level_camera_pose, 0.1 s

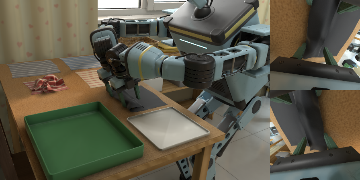R -54 480 1097, 27 95 15, -81 31 -49, 60. L 7 479 1000, 27 95 15, 81 -31 49, 59. Base. Camera 506, 2 40 92, 100 -5 0
R486620524527595515419531451060 L502620500527595515581469549059 B500500500

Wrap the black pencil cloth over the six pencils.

R487620525520597511417523450060 L502620500520597511583477550059
